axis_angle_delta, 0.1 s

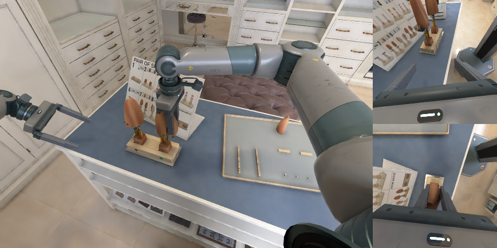R 573 -128 190, -2 1 -100, -79 61 2, 33. L 719 221 135, -24 -75 -62, -95 30 0, 128. Base. Head -19 46. Camera 131 -26 678, 66 -23 -72, -33 -95 0

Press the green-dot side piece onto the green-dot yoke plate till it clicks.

right position: 0.1 0.0 -0.1; gripper: 2.4
left position: 0.1 0.0 -0.1; rotation: -0.72 0.69 -0.07 0.1
base: 0.0 0.0 0.0
